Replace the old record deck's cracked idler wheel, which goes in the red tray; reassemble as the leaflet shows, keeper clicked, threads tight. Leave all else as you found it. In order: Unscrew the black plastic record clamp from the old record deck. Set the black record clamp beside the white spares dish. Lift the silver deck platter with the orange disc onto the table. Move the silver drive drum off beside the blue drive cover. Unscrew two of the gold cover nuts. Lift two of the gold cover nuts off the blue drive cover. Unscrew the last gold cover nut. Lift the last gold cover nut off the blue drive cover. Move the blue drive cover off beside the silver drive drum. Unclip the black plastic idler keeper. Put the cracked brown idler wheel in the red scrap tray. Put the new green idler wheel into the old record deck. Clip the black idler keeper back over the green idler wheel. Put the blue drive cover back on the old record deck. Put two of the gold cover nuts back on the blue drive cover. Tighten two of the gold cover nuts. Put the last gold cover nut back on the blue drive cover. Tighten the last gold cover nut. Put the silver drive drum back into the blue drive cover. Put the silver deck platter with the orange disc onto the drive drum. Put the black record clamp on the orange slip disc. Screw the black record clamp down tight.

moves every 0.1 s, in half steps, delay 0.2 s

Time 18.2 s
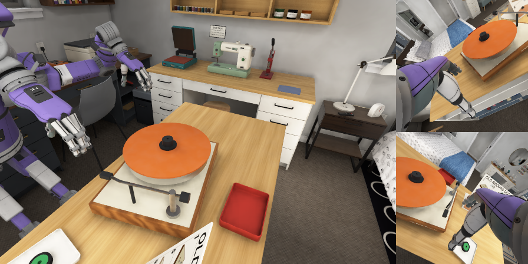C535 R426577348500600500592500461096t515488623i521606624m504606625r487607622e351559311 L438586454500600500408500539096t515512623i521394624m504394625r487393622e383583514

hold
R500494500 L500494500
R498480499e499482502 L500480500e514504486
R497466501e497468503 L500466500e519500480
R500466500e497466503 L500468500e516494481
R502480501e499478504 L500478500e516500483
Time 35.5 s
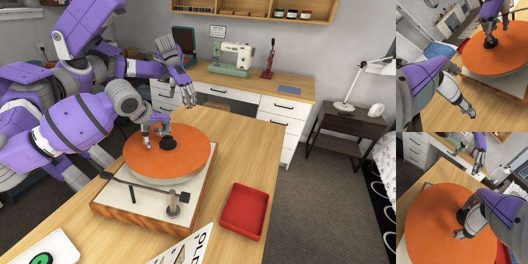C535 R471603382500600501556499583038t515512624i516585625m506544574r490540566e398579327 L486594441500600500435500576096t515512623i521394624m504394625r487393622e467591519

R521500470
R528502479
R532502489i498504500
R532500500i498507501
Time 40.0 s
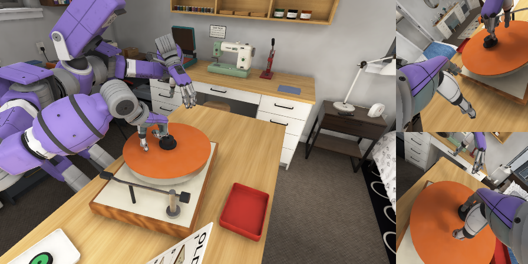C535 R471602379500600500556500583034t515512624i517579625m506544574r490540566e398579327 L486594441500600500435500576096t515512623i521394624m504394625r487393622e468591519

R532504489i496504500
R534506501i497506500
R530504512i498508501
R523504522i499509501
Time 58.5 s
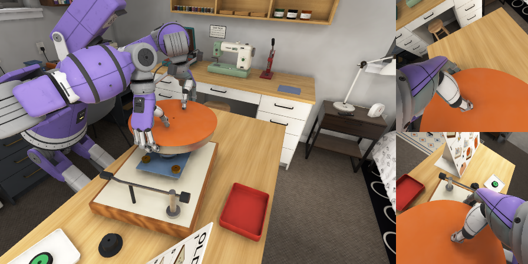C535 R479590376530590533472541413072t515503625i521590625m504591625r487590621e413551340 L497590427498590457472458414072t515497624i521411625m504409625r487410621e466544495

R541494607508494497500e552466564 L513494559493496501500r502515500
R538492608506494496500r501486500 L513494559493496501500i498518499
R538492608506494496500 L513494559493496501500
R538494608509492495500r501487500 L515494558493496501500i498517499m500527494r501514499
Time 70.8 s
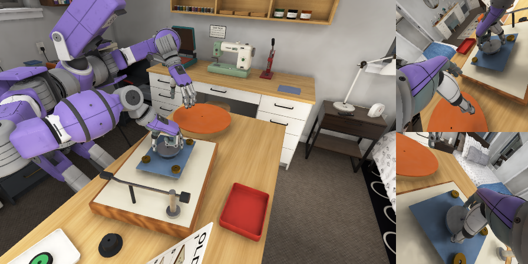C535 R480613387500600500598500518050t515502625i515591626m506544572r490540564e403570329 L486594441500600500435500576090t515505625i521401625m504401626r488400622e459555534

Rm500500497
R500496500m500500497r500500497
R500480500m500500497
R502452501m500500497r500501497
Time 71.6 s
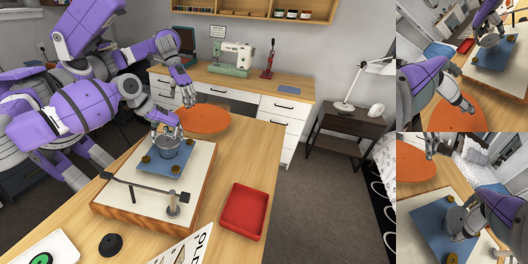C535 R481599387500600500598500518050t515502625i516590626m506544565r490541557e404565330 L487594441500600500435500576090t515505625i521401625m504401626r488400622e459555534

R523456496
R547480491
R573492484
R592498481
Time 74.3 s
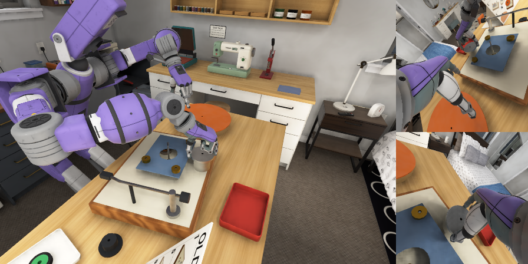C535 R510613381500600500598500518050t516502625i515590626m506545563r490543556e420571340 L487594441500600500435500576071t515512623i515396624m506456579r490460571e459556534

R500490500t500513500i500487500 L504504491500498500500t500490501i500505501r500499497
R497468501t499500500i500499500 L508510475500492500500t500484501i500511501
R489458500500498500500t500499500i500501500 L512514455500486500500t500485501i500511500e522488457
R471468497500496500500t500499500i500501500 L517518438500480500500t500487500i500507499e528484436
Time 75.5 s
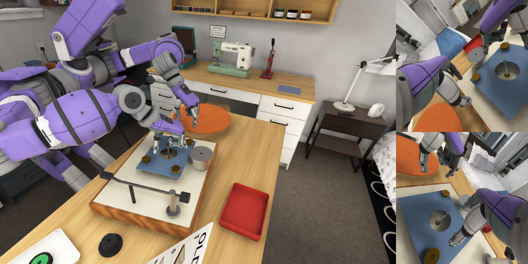C535 R479606377501600500594499534061t515494624i515596627m506544572r490540565e393571325 L496604411499600500414499550026t515482624i516424625m506456574r490459566e470554497

R446502495499490502500m500500501 L509510471501490498500
R475502498 L505504487
hold
hold
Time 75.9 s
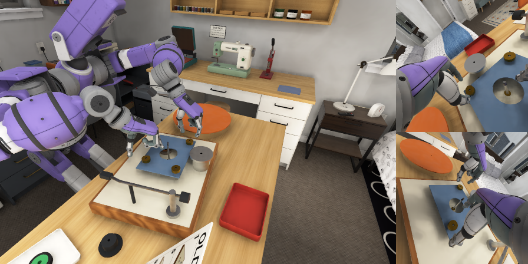C535 R463607376501600499590499543061t515493624i515596627m506543574r490540566e381572323 L498607402500600501409500542030t515484624i515422625m506456575r490460566e470554488

hold
R501504498t500507500i500501499 L498504499
R501508498t500513500i500495499 L500508500
R500512500t500513500i500495499 L500512500
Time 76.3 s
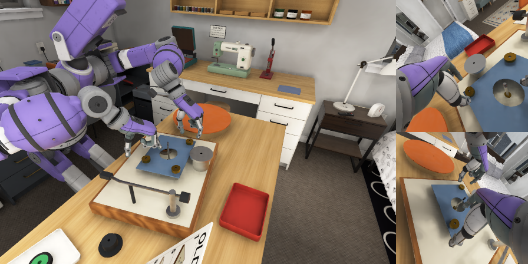C535 R463607376500600500590500543061t515493624i515596627m506543574r490540566e382572323 L499607401500600500409500542031t515485624i515421625m506456575r490460567e470555488

R500512500t500513500 L499512502
R500512500t500506500i500494499 L499514502
R500512500t500505500i500491499 L500514500
R500512500t499500500i500501500 L500512500
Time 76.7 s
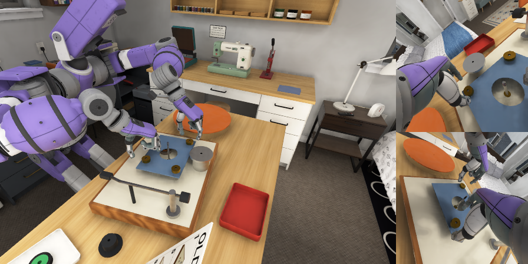C535 R463609376500600500590500543042t515510624i515590626m506543574r490540566e381573323 L498609402500600500409500542031t515485624i515421625m506456575r490460567e470556488

R500512500t501517498i501488499m500500499r500500499 L500512500
R500512500t500501500i500497500m500501500r500500501 L500512500
R500512500502500501500t500499500i500496500m500501500r500500501 L500510500
R500510500t499494501i499501500m500500501 L500510500
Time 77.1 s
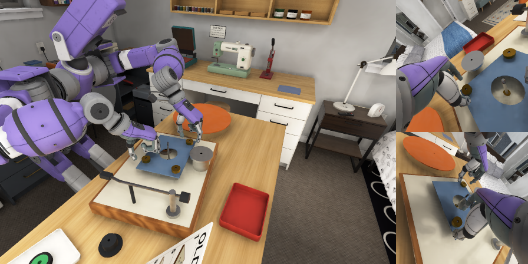C535 R463612376500600500590500543028t516519624i516580625m506543574r490540566e381574323 L498612402500600500409500542031t515485624i515421625m506456575r490460567e471557488

R500510500 L500508500
R500508500 L500508500
R500506500r500500499 L500506500
R500506500 L500506500
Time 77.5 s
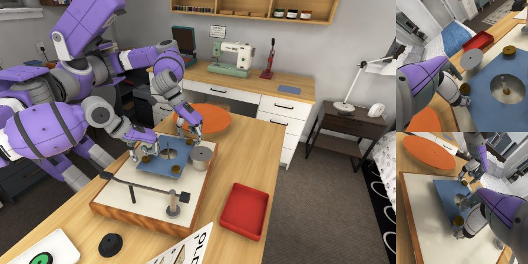C535 R463614376500600500590500543033t515514625i515579625m506544575r490540567e381574323 L498614402500600500409500542031t515485624i515421625m506456575r490460567e471558488

R500506500 L500506500
hold
hold
hold
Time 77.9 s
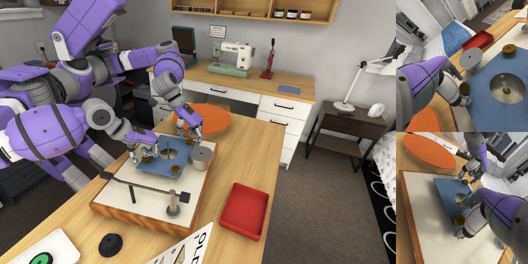C535 R463615376500600500590500543033t515514625i515579625m506544575r490540566e381575323 L498615402500600500409500542031t515485624i515421625m506456575r490460567e471559488

R495500470 L474500485e496490488
R488500445 L450500473e494488472
R477498456 L451498487500500500500e496490488
R471500491 L474498516e500494515
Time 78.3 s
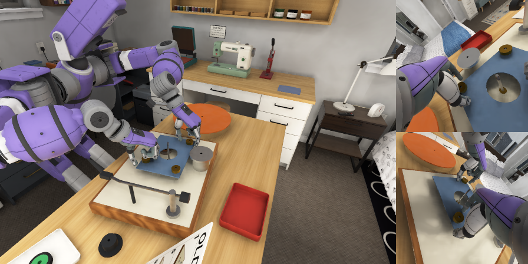C535 R462615370500600500590500543033t515514625i515579625m506544575r490540566e376575322 L493615399500600500409500542031t515485624i515421625m506456575r490460567e471558485

R484500519 L501498529e502498522
R496500531 L520502525e502500522
R493500534 L524502527i499501500
R485500533i503497501 L516500535i498503500
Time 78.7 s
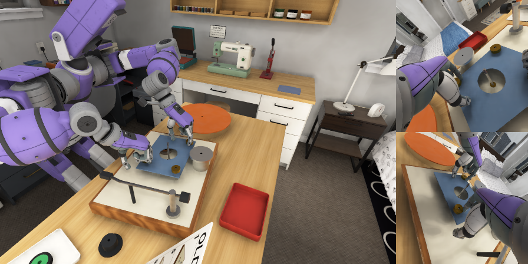C535 R459615370500600500591500542034t515514625i513582625m506544575r490540566e373575322 L491615401500600500410500543033t515485624i517419625m506456575r490460567e471557488

R472500527i503493501 L501500541
R462500513i503489501 L483500536i498510500
R455500488i502487500 L461500523i499511500
R458500466i501487499 L448500507i501511500
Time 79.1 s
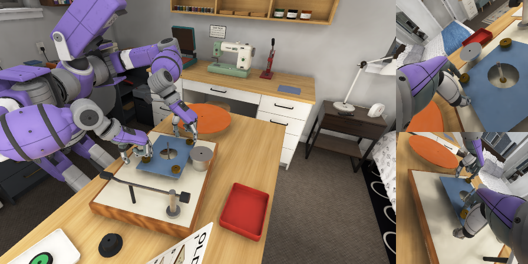C535 R455615376500600500590500543036t515514625i516586626m506544575r490540566e372575322 L493615409500600500409500542035t515486624i514415625m506456575r490460567e471557495

R491500449i500491499 L459500473
R529500449i499501500 L480502447i501499500e496492445
R548502478i498505500 L515502452i501496500e497498454
R544500514 L540500475
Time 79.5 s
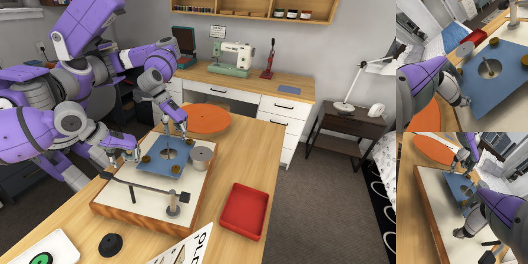C535 R452615367500600501590500543030t515514625i516574625m506544575r490540566e365575322 L484615404500600500409500542030t515486624i515425625m506456575r490460567e471556490

R529498535e546492499 L543500500i500498500
R511498537i500502500e529488499 L534500516
R496500537e514494502 L526500528i498497500
R484500534i502499501 L515500536
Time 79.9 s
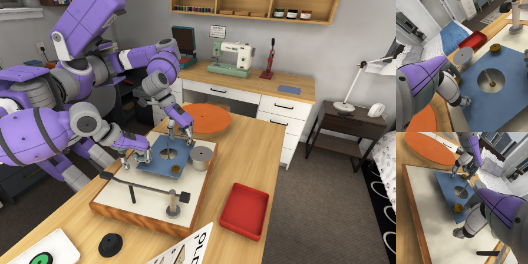C535 R459615370500600500591500542033t515514625i513581625m506544575r490540566e374574322 L491615401500600500410500543031t515485624i517422625m506456575r490460567e471557488

R471500525i503494501 L499500540i497503500
R461500510i503491501 L481500536i498508500
R453500488i503489500 L460500525i500510500
R455502467i501487499 L449500509i501511500
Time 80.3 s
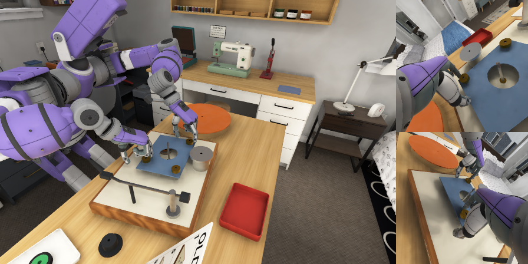C535 R455615376500600500590500543037t515514625i515588626m506544575r490540566e372574322 L493615409500600500409500542035t515485624i513414625m506456575r490460567e471557495

R488502450i500488499 L457500474i501506500e497488471
R527500448i499498500 L479500446i501500500
R546502477i498503500 L514502454i501498500
R544500514i498505500 L539502477i501497500
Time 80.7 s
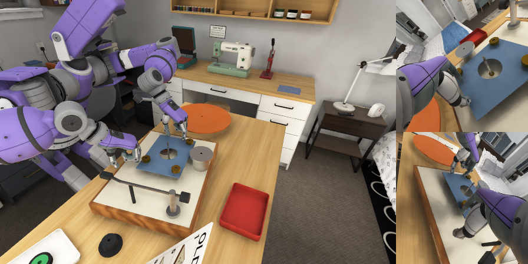C535 R452615367500600501590500543030t515514625i517574625m506544575r490540566e365575322 L484615404500600500409500542030t515485624i514424625m506456575r490460567e470556490

R527498535 L542498502i500498500
R511498537 L534498516
R496500537500500500500 L526500528i498496500
R485500537i502499501 L515500536i497498500
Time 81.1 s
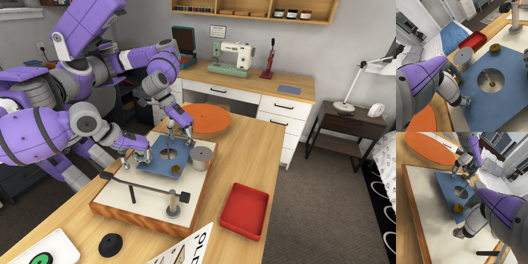C535 R459615370500600500591500542033t515514625i513581625m506544575r490540566e373575322 L491615401500600500410500543031t515485624i517422625m506456575r490460567e471558488

R472500527i503495501 L501500541
R461500510i503492500 L481500536500498500500i498508500e498490532
R453500488i503489500 L460500525i499509500e496486520
R455502467i501487500 L447500509i501510500
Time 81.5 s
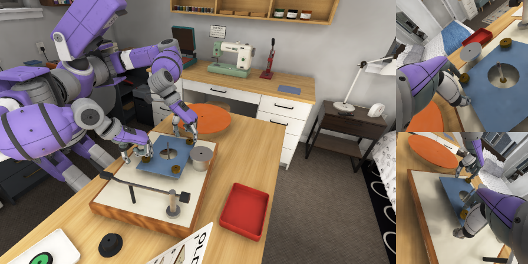C535 R455615376500600500590500543037t515514625i515588626m506544575r490540566e372574322 L493615409500600500409500542035t515485624i513414625m506456575r490460567e471557495

R486502449i500489499 L457500474i501506500
R525500448i499497500 L479500446i501501500
R546500477i498503500 L514502454i501498500
R544500514i498504500 L539500479
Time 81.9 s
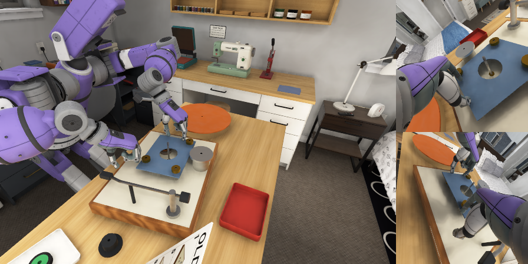C535 R452615367500600500590500543030t515514625i517575625m506544575r490540566e365575322 L484615404500600500409500542031t515485624i514423625m506456575r490460567e471556490

R527500535i499503500 L542498502e500500504
R509500536i500503500 L534500516
R496500537 L526500526i498495500
R483500536 L516500535
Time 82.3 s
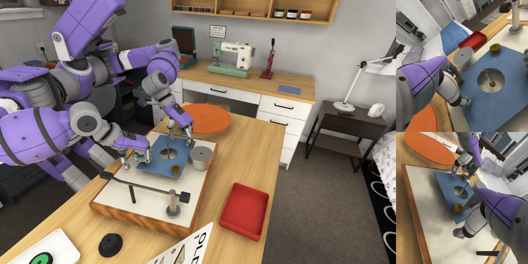C535 R459615370500600500591500542033t515514625i513581625m506544575r490540566e374575322 L491615401500600500410500543031t515485624i517422625m506456575r490460567e471557488

R470500527i503495500 L499500540i497501500
R461500510i503492500 L481500536i498506500
R453500488i502489500 L460500525i499509500
R457500468i501488500 L449500509i501510500
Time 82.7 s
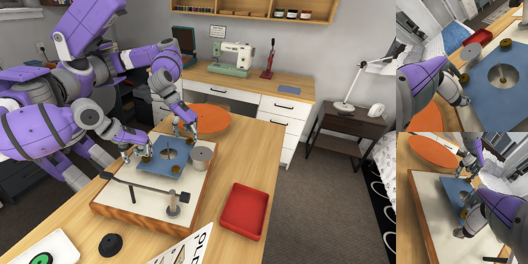C535 R455615376500600500590500543037t515514625i516587625m506544575r490540566e372575322 L493615409500600500409500542036t515485624i513413625m506456575r490460567e471557495

R489500448i499489500 L456500476i502507500
R526502446i499497500 L477500445i501501500e496492440
R544502477i499503500 L511502451i501498500
R543500515i499504500 L539500477
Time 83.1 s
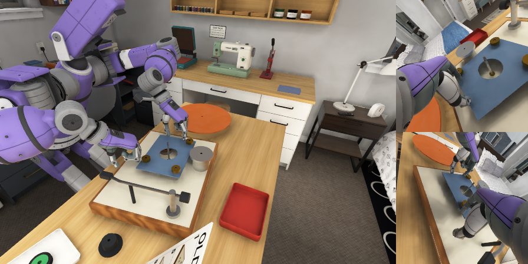C535 R452615367500600500590500543030t515514625i516575625m506544575r490540566e365575322 L484615404500600500409500542031t515485624i515423625m506456575r490460567e471556490

R529498535e546492499 L544500503
R512500539i500504500 L535500514
R497500535i500504501 L526500528
R485502533i502502500 L517500537i497497500
